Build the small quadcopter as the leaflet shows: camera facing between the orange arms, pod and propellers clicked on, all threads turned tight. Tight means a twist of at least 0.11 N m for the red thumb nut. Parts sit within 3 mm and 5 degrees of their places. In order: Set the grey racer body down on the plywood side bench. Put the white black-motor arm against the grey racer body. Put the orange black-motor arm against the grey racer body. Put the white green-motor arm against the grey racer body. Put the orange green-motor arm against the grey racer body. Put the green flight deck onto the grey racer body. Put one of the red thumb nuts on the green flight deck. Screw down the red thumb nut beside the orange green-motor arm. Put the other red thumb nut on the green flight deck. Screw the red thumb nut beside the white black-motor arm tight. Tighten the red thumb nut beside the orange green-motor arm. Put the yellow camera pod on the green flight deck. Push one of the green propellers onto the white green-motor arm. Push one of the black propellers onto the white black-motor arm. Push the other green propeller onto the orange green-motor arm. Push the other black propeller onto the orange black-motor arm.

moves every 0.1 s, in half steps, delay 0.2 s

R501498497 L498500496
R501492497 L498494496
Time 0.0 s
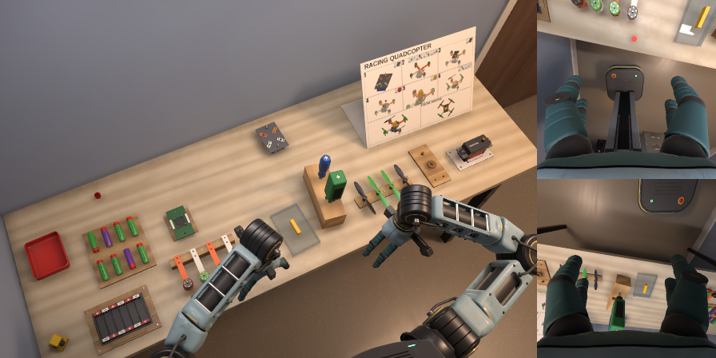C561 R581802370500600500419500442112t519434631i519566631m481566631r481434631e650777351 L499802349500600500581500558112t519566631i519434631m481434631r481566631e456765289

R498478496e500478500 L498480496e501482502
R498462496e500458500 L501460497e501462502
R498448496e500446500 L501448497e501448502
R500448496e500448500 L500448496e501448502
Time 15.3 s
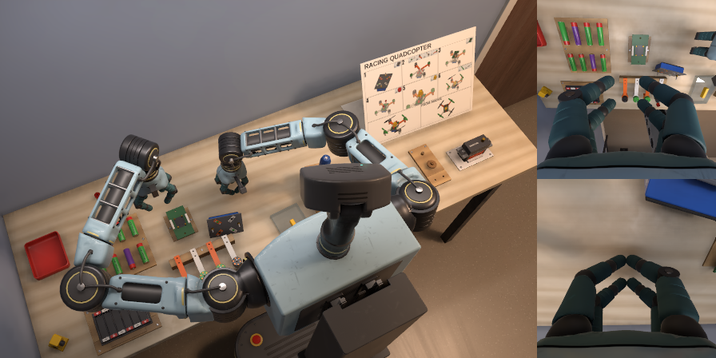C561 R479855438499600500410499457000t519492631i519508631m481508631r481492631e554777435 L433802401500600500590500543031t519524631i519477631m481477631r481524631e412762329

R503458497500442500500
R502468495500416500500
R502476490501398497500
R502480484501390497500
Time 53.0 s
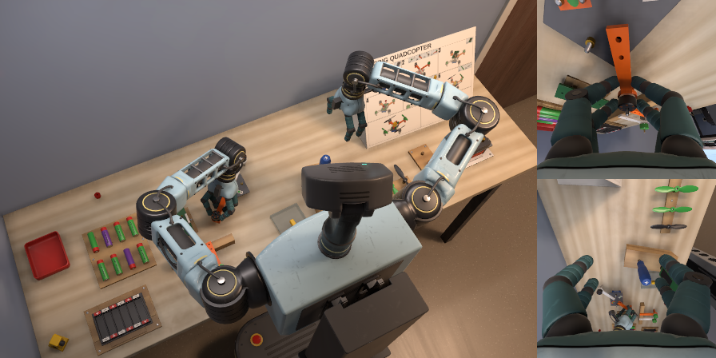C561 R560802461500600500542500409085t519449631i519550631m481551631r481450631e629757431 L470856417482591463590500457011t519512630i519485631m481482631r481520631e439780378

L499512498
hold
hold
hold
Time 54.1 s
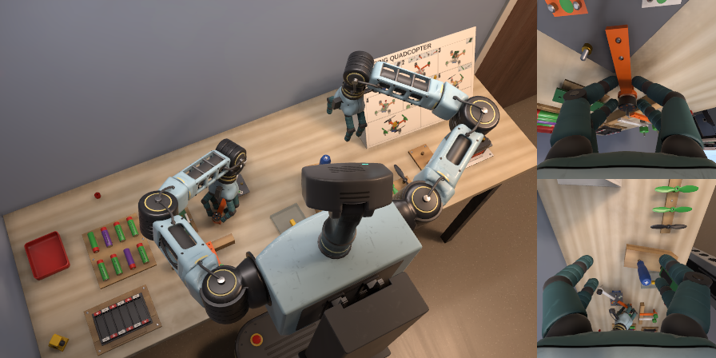C561 R560802461500600500542500409085t519449631i519550631m481551631r481450631e629757431 L470858417482591463590500457019t519517630i519481631m481478631r481525631e440781378

Lr500497500
Lm500502500
hold
Lt500500501
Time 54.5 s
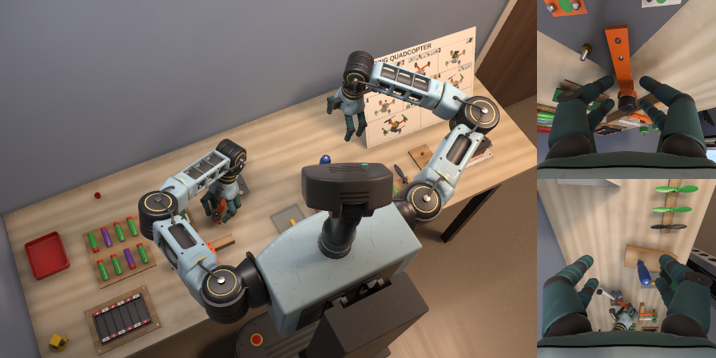C561 R560802461500600500542500409085t519449631i519550631m481551631r481450631e629757431 L470858417482591463590500457032t519524631i519476631m481475631r481525631e440781378

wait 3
L499480498
L499460498
L499434498
L497420493499498498500
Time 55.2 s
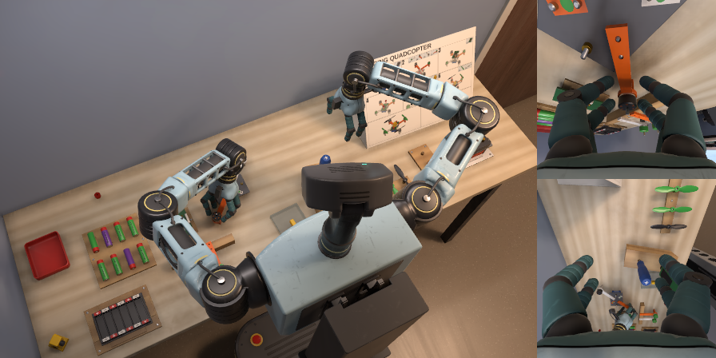C561 R560802461500600500542500409085t519449631i519550631m481551631r481450631e629757431 L470855418482591463590500457032t519525631i519476631m481476631r481524631e439780378

L490420467499484498500
L483428440499468498500
L477448410500452500500
L472464393500442500500
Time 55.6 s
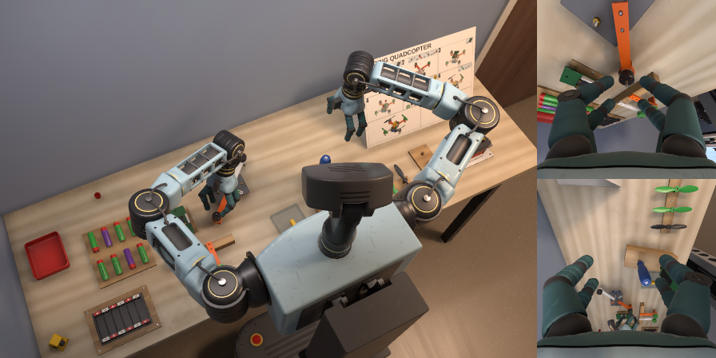C561 R560802461500600500542500409085t519449631i519550631m481551631r481450631e629757431 L469843414486592463593500464032t519524631i519476631m481476631r481524631e433774374

L470480384500438500500
L471492380499436498500
L471502380497436499500
L471510382497436499500
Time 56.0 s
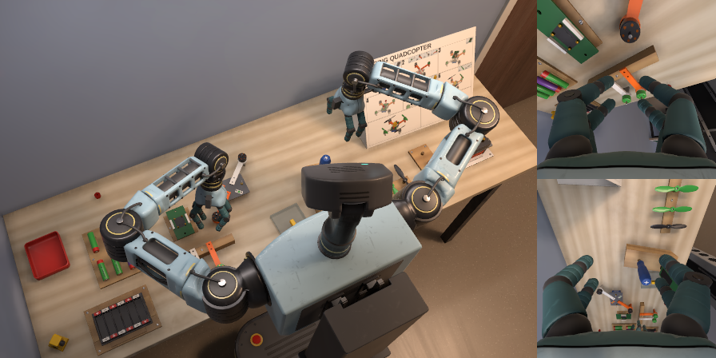C561 R559802461500600500542500409085t519449631i519550631m481551631r481450631e629757431 L465839396499592461600500496032t519524631i519476631m481476631r481524631e420772357

L473522385498438501500
L478534396498444501500
L484544422498458501500
L490546452497474499500
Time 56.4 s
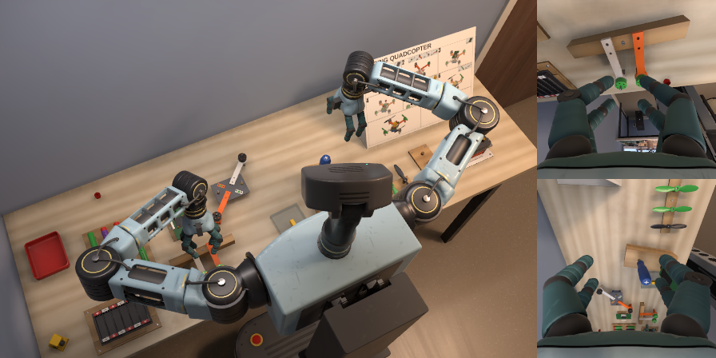C561 R559802461500600500542500409085t519449631i519550631m481551631r481450631e629757431 L460842377512592463595500531032t519524631i519476631m481476631r481524631e413772335

L494534476
L498518490500496500500
L500506496
hold
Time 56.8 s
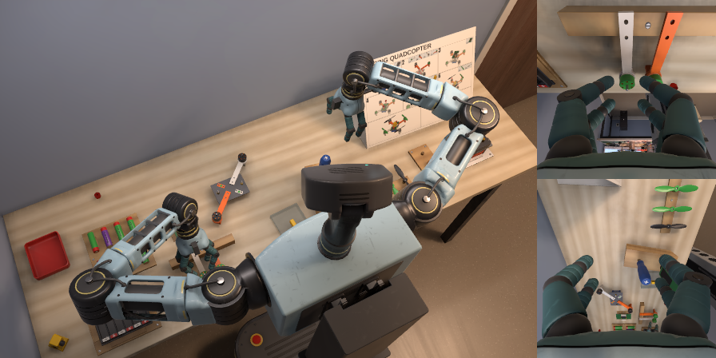C561 R559802461500600500542500409085t519449631i519550631m481551631r481450631e629757431 L459848371517592464591500542032t519524631i519476631m481476631r481524631e413774328

hold
hold
hold
L500500500
L503500501
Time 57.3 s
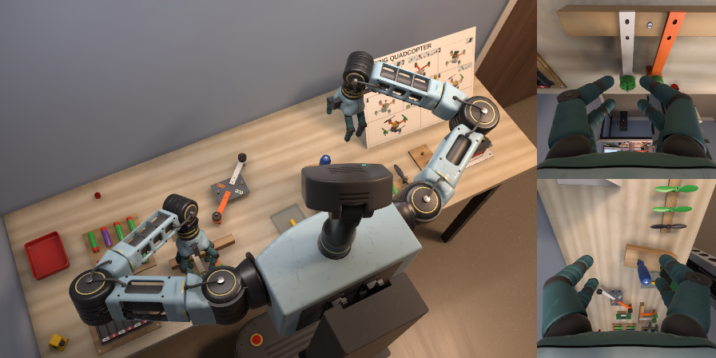C561 R559802461500600500542500409085t519449631i519550631m481551631r481450631e629757431 L459848371517592464591500542032t519524631i519476631m481476631r481524631e413774328

hold
hold
hold
hold
L501510497500498500500
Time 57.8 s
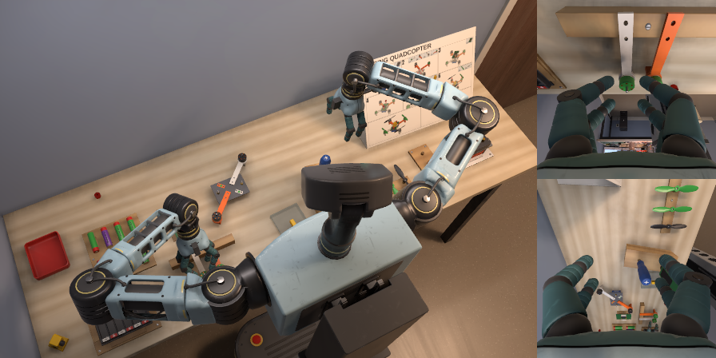C561 R559802461500600500542500409085t519449631i519550631m481551631r481450631e629757431 L459848371517592464591500542032t519524631i519476631m481476631r481524631e413774328

L501522497500496500500
L501538497
L501546497
L501544497501498502500
L501534497e501504513
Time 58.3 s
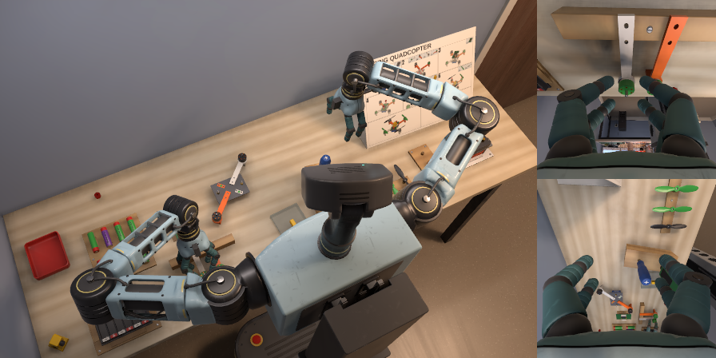C561 R559802461500600500542500409085t519449631i519550631m481551631r481450631e629757431 L459852371517592464590500543032t519524631i519476631m481476631r481524631e413776329

L501520497e501502508
Le500498504
hold
hold
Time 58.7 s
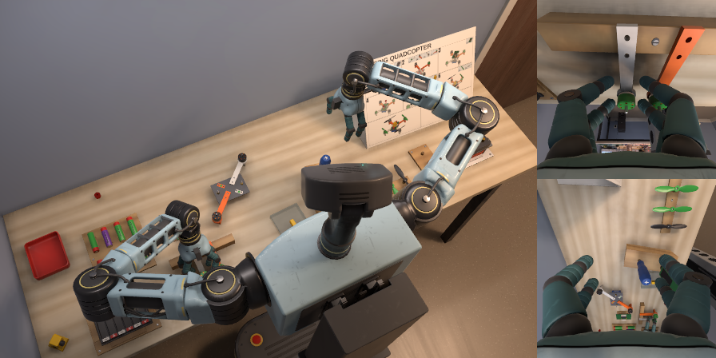C561 R559802461500600500542500409085t519449631i519550631m481551631r481450631e629757431 L459858371517592465590500544032t519524631i519476631m481476631r481524631e414776331

hold
Lt500494500i500505500m500505500r500495500
hold
Lt500494500m500505500
Lt500494500i500505500r500495500
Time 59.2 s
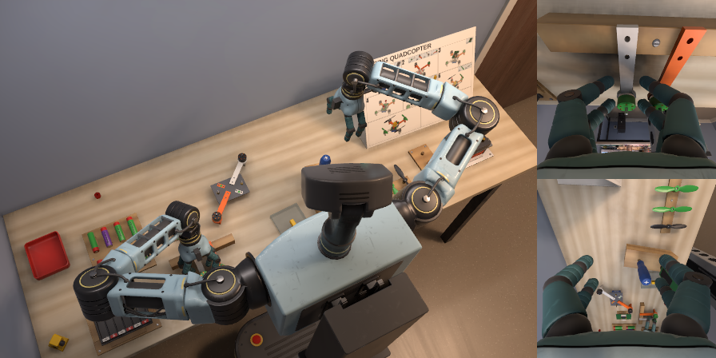C561 R559802461500600500542500409085t519449631i519550631m481551631r481450631e629757431 L459858371517592465590500544028t519522632i519478631m481478631r481523631e414776331

Lt500494500i500505500m500500499r500501500
Lt500494500
Lt500494499i500505500
Lt500498500i500501500m500502500r500498500
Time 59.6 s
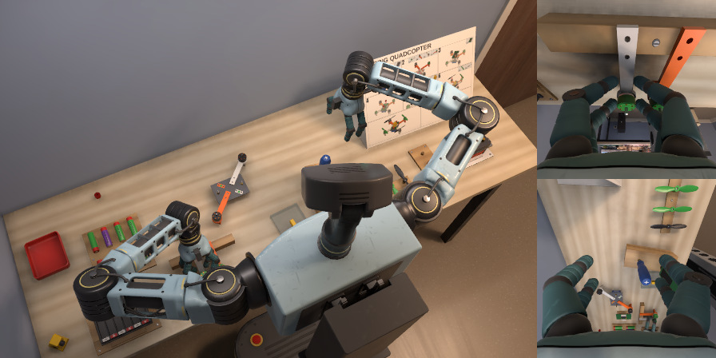C561 R559802461500600500542500409085t519449631i519550631m481551631r481450631e629757431 L459858371517592465590500544015t519515632i519483631m481479631r481521631e414776331

Lt500495498i500508497m500509498r500490498
Lt500490495i500516493m500516495r500483494
Lt500487493i500521490m500520492r500479492
Lt500488494i500520491
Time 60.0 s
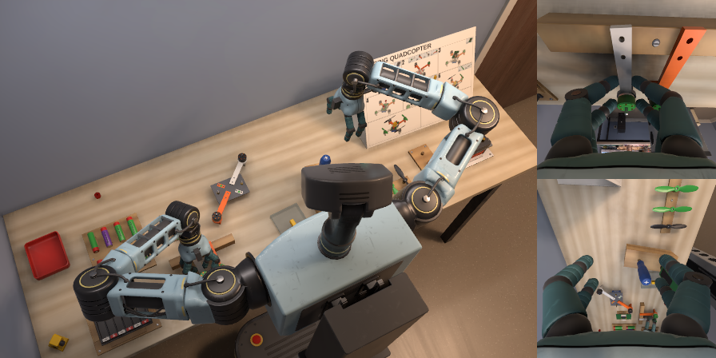C561 R559802461500600500542500409085t519449631i519550631m481551631r481450631e629757431 L459858371517592465590500544012t519513631i519484631m481480631r481520631e414776331

Lr500481493
Lm500519493
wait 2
L500482500
L500462500
L500436500
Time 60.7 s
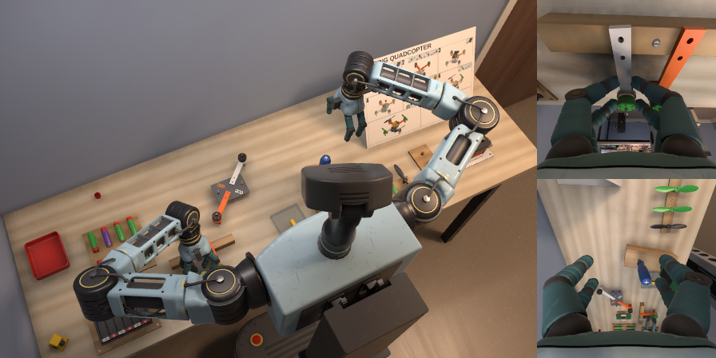C561 R559802461500600500542500409085t519449631i519550631m481551631r481450631e629757431 L459858371517592465590500544010t519511630i519485631m481481631r481519631e414776330

L502418499
L506408504500498500500
L513406514500494500500
L529416542499484498500
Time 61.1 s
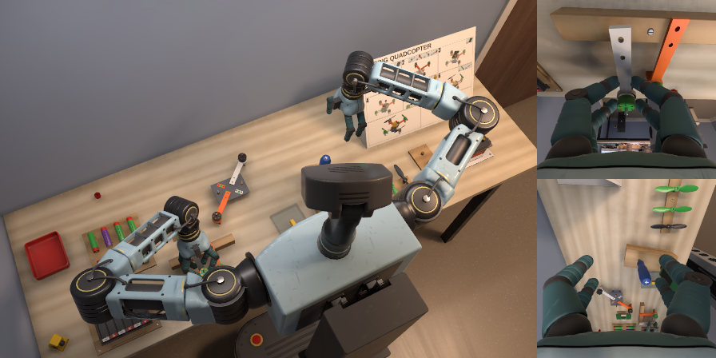C561 R559802461500600500542500409085t519449631i519550631m481551631r481450631e629757431 L460845372517592465590500544010t519511630i519485631m481481631r481519631e413772328

L548432573497476499500
L565452596497468499500e513492601
L572466608497464499500
L576478611499460498500
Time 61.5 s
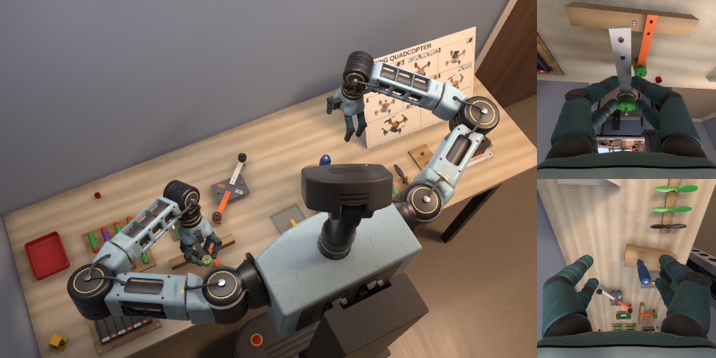C561 R559802461500600500542500409085t519449631i519550631m481551631r481450631e629757431 L466833382521592467584500554010t519511630i519485631m481481631r481519631e413770336

L576486613499460498500t500490496
L576496611500460500500
L576502613502460499500
L576510611502460499500
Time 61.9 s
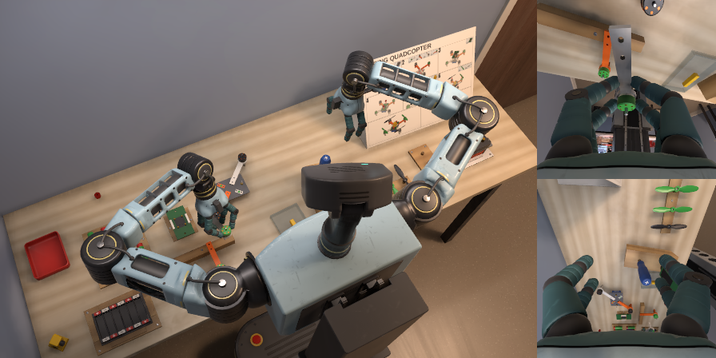C561 R559802461500600500542500409085t519449631i519550631m481551631r481450631e629757431 L479830401528591471570501572010t519512630i519485631m481481631r481519631e419771355

L576516613502460499500
L575526609502460499500
L570540603502462499500
L555560579502470499500
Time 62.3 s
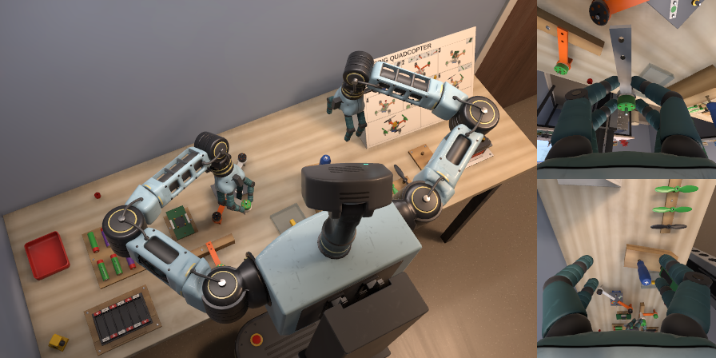C561 R559802461500600500542500409085t519449631i519550631m481551631r481450631e629757431 L492833420534591477552502585011t519512630i519485631m481481631r481519631e429773370

L535576552502480499500
L517578525
L506566508
L500544500
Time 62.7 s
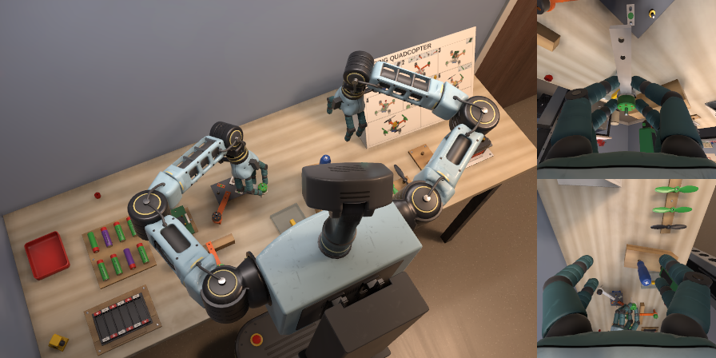C561 R560802461500600500542500409085t519449631i519550631m481551631r481450631e629757431 L499842431537591481541502591011t519512630i519485631m481481631r481519631e438779377

hold
hold
hold
hold
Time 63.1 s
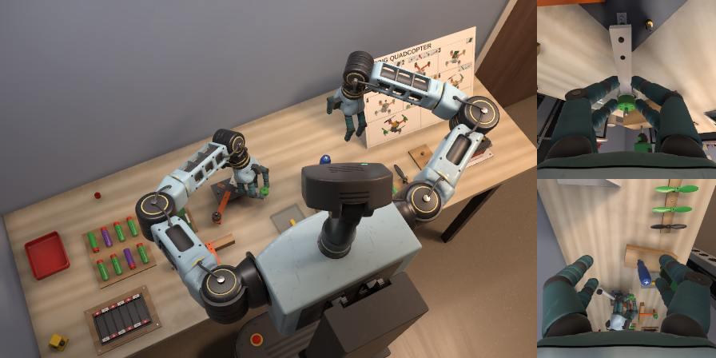C561 R559802461500600500542500409085t519449631i519550631m481551631r481450631e629757431 L500849431538591483540501592011t519512630i519485631m481481631r481519631e440782377

hold
hold
L496498495
hold
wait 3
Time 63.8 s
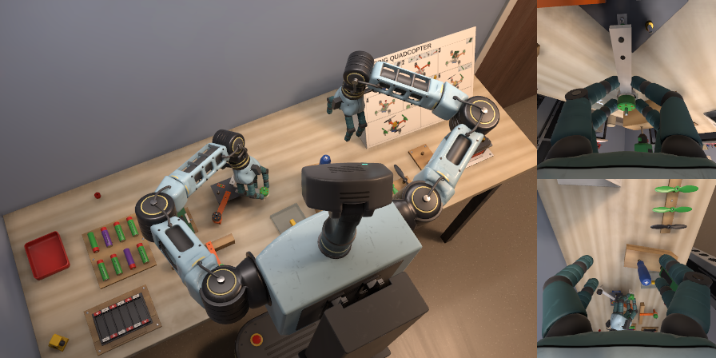C561 R560802461500600500542500409085t519449631i519550631m481551631r481450631e629757431 L499849431538591483540501592011t519512630i519485631m481481631r481519631e439782377

L498512496
L497526497
L497536497
L498536496
L498524496
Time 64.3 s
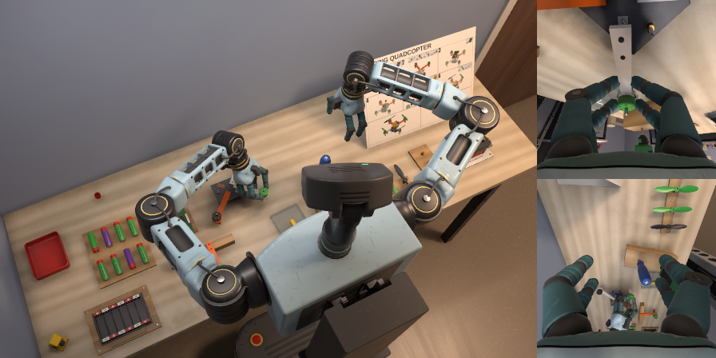C561 R560802461500600500542500409085t519449631i519550631m481551631r481450631e629757431 L499852431537591483540501592011t519512630i519485631m481481631r481519631e440783377

L500512496
hold
Lt500491497i500520490m500519492r500481492
hold
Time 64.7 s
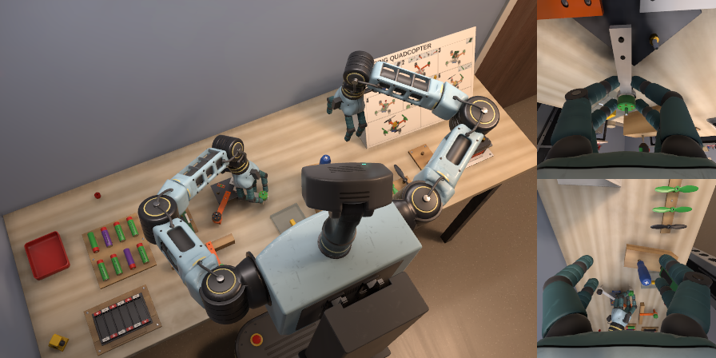C561 R560802461500600500542500409085t519449631i519550631m481551631r481450631e629757431 L499856431538591483540501592011t519512630i519485631m481481631r481519631e440785377

hold
L499500498502502499500
L499502498
L499506498
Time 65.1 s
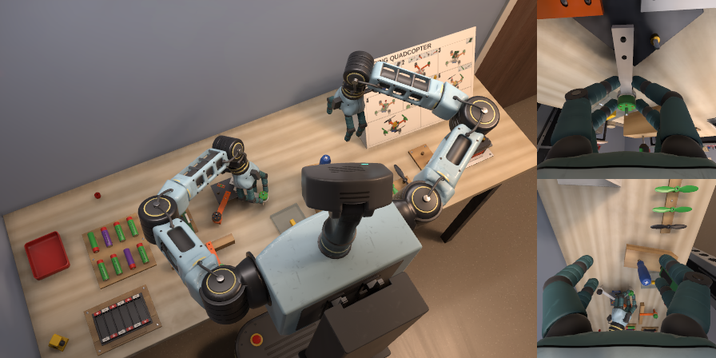C561 R560802461500600500542500409085t519449631i519550631m481551631r481450631e629757431 L499856431538591483540501592011t519512631i519486630m481481630r481520631e440785377

L499508498
L499512498
L499512498
Li500518492r500480492
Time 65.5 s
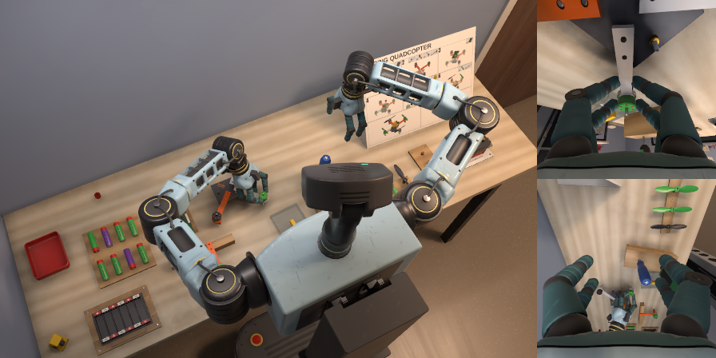C561 R560802461500600500542500409085t519449631i519550631m481551631r481450631e629757431 L499857431538591483540500591010t519512631i519486630m481481630r481520631e441785377

hold
hold
hold
L498490496
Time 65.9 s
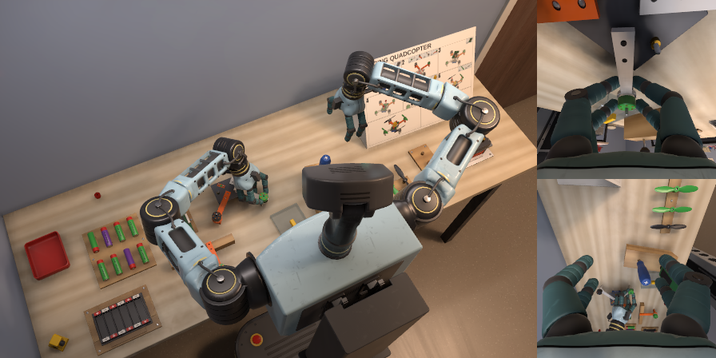C561 R560802461500600500542500409085t519449631i519550631m481551631r481450631e629757431 L499858431537591483540500591010t519512631i519486630m481481630r481520631e441786377

L498480496
L499478498
L499486498
hold
